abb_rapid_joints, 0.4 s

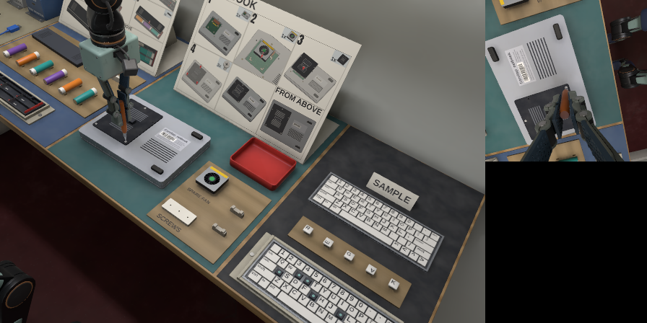R joints -36 36 -46 115 35 44 60, 463 -9 111, -1 -2 -100, -100 1 1, 11. Torso joints 371. Base. Camera 21 -596 739, 59 35 -73, 59 -80 9
MoveAbsJ [-36.3,35.9,-45.6,115.1,34.9,44.2,60.3], vmax, fine, tool0;
g_MoveTo 11.3;
Set_torso [370.7];
Set_base [0.0,0.0,0.0];

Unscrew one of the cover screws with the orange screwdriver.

MoveAbsJ [-24.9,30.6,-30.9,116.8,23.4,38.4,13.9], vmax, fine, tool0;
g_MoveTo 6.0;
Set_base [-0.2,0.1,0.0];
